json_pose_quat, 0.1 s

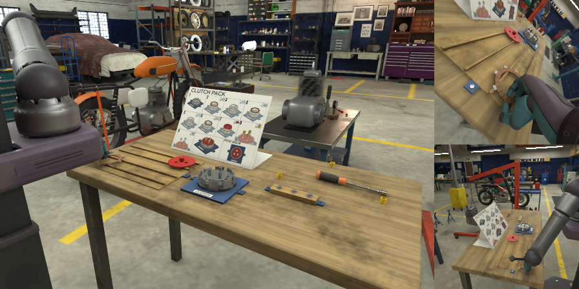R 345 324 3, 0 0 -100, 29 -96 0, 7, tips 17 31 107, 18 63 108, 7 43 74, -10 41 66, -21 40 59. Base. Camera -245 -780 489, 73 59 -34, 63 -78 0
{"arm": {"position": [0.345, 0.324, 0.003], "rotation": [0.002, -0.989, -0.148, 0.000], "gripper": 0.007, "thumb": [0.017, 0.031, 0.107], "index": [0.018, 0.063, 0.108], "middle": [0.007, 0.043, 0.074], "ring": [-0.010, 0.041, 0.066], "little": [-0.021, 0.040, 0.059]}, "base": [0.000, 0.000, 0.000]}

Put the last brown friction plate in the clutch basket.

{"arm": {"gripper": 0.006, "thumb": [0.018, 0.031, 0.105], "index": [0.018, 0.059, 0.106], "middle": [0.007, 0.043, 0.072], "ring": [-0.010, 0.041, 0.065], "little": [-0.022, 0.040, 0.059]}}
